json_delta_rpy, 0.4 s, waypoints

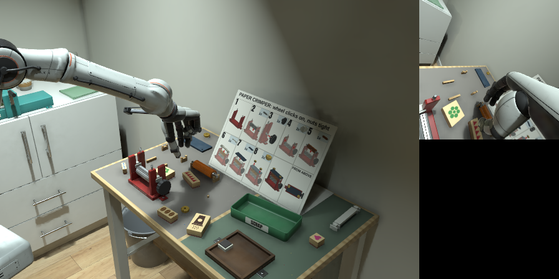R 729 -207 121, 11 -10 -99, 96 28 8, 43, tips 22 32 176, 34 96 178, 9 96 177, -14 57 93, -30 55 84. Base. Camera -276 -1000 831, 73 49 -47, 55 -83 0

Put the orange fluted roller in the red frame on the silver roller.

{"arm": {"position": {"x": 45.6, "y": -47.9, "z": -18.1}, "rotation": {"roll": 4.7, "pitch": 4.7, "yaw": -24.6}, "grip": 0.31, "thumb": {"thumb_x": -0.1, "thumb_y": 3.6, "thumb_z": 0.0}, "index": {"index_x": 0.0, "index_y": 1.6, "index_z": 0.4}, "middle": {"middle_x": 0.0, "middle_y": 1.8, "middle_z": 0.3}, "ring": {"ring_x": 0.5, "ring_y": -0.1, "ring_z": 0.5}, "little": {"little_x": 0.8, "little_y": 0.0, "little_z": 0.9}}}
